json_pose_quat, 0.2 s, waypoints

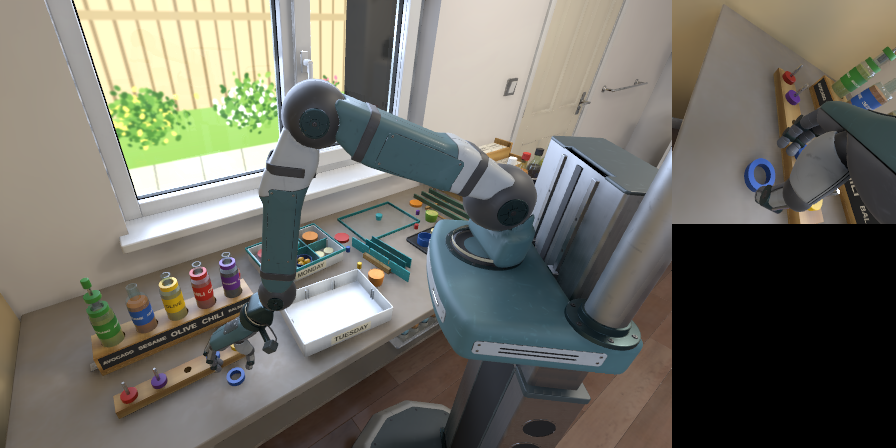R 558 92 833, 0 0 -100, 99 15 0, 52, tips 15 13 124, 21 80 125, 4 80 125. Base. Camera 281 555 1518, 9 -84 -53, -99 -11 2
{"arm": {"position": [0.558, 0.092, 0.833], "rotation": [0.002, -0.653, -0.757, 0.000], "gripper": 0.052, "thumb": [0.015, 0.013, 0.124], "index": [0.021, 0.080, 0.125], "middle": [0.004, 0.080, 0.125]}, "base": [0.000, 0.000, 0.000]}

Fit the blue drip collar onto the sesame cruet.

{"arm": {"position": [0.558, 0.091, 0.810], "rotation": [0.002, -0.653, -0.758, -0.001], "gripper": 0.045, "thumb": [0.015, 0.019, 0.124], "index": [0.021, 0.076, 0.125], "middle": [0.004, 0.078, 0.125]}}
